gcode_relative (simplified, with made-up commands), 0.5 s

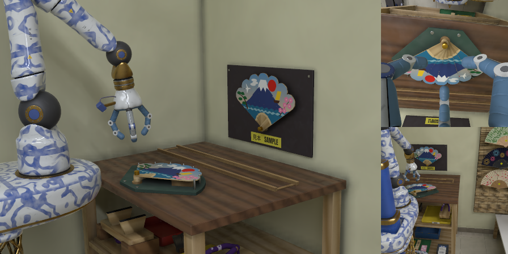R 330 -26 158, 13 -1 -99, 43 90 5, 61, tips 0 -38 140, 33 19 141, -34 19 140. Base. Camera -391 -1358 473, 56 80 -19, 82 -58 -3

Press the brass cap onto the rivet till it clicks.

G91 G1 X-4.1 Y-1.3 Z50.3 A0.1 B-4.0 C-0.9 S62.2
M100 (thumb) 0.0 -0.1 -0.5
